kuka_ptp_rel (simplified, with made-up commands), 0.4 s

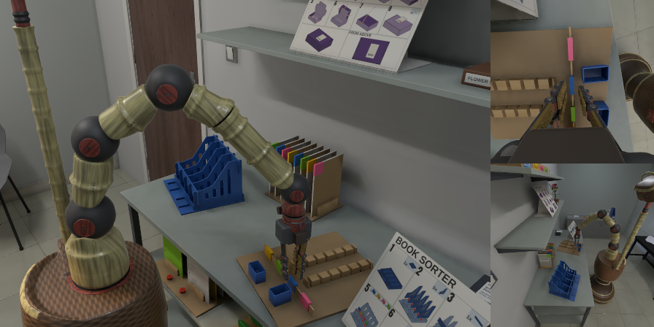R joints 24 12 34 92 0 41 70, 534 -219 74, 1 0 -100, -100 6 -1, 26. Torso joints 120. Base. Camera -27 -1064 917, 40 81 -44, 90 -44 -1

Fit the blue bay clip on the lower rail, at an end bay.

PTP_REL {A1 0.10, A2 2.19, A3 1.25, A4 -0.70, A5 0.04, A6 -2.51, A7 0.19}
GRIP(0.0)
